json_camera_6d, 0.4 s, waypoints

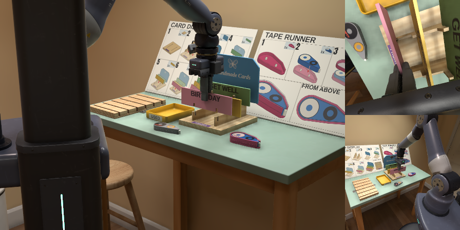R 103 -57 1653, 0 96 28, 69 -21 70, 4. Base. Camera 514, -1 -96 -28
{"arm": {"position": [0.103, -0.057, 1.653], "rotation": [-0.725, -0.193, 0.661, 0.688, -0.207, 0.695], "gripper": 0.004}, "base": [0.000, 0.000, 0.000]}

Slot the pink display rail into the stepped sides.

{"arm": {"position": [0.104, -0.039, 1.658], "rotation": [-0.725, -0.193, 0.661, 0.688, -0.208, 0.695], "gripper": 0.000}, "base": [0.000, 0.000, 0.000]}
